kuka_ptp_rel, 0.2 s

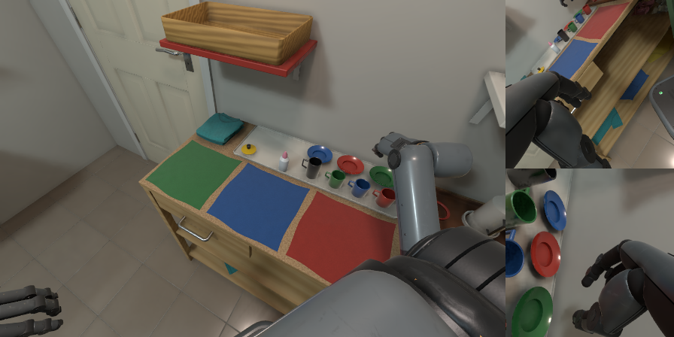R joints -20 14 43 129 25 -66 -45, 337 -625 132, 11 -61 -78, 99 6 9, 19, tips 17 22 123, 26 70 125, 6 43 75, -13 40 66. L joints -21 53 27 126 -82 95 117, 312 280 183, 1 0 -100, -17 99 0, 96, tips 17 13 122, 29 -106 123, 6 -107 125, -18 -107 121. Torso joints 611. Base. Head -28 48. Camera 120 -37 604, 59 -31 -74, -47 -88 0

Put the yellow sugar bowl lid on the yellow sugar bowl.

R: PTP_REL {A1 4.15, A2 0.31, A3 -5.64, A4 -0.94, A5 -7.65, A6 -1.77, A7 4.22}
R: GRIP(18.9)
